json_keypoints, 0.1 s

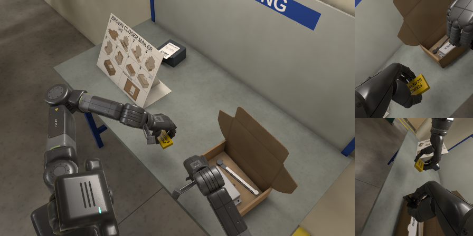R 404 50 148, 17 -3 -98, 18 98 0, 12, tips 15 30 124, 22 58 126, 4 57 125, -13 55 122, -28 54 109. L 404 247 154, 0 0 -100, -99 11 0, 40, tips 15 -18 124, 20 -73 126, 4 -73 125, -13 -72 122, -28 -69 109. Base. Camera 87 -283 1107, 35 49 -80, 82 -58 0
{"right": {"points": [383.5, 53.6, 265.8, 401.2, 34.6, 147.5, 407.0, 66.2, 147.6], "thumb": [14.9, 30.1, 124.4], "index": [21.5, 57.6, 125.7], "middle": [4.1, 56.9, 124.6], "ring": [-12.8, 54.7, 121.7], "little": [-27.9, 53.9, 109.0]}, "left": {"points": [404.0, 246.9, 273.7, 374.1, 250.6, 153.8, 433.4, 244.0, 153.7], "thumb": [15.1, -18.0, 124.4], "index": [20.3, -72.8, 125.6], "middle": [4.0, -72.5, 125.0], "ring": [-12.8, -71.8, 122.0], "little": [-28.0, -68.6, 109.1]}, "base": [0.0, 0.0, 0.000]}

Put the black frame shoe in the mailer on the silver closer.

{"right": {"points": [384.4, 57.5, 265.5, 403.0, 43.8, 147.3, 406.7, 63.8, 147.3], "thumb": [13.7, 50.7, 117.8], "index": [19.7, 44.2, 120.8], "middle": [3.9, 52.5, 122.8], "ring": [-11.7, 50.5, 120.4], "little": [-27.8, 54.7, 109.0]}, "left": {"points": [404.8, 250.8, 272.7, 382.2, 253.3, 152.7, 426.9, 248.3, 152.6], "thumb": [15.5, -41.0, 119.4], "index": [20.9, -60.4, 122.5], "middle": [4.2, -65.9, 123.2], "ring": [-12.6, -68.5, 121.6], "little": [-27.9, -68.5, 109.1]}, "base": [0.1, 0.1, 0.000]}
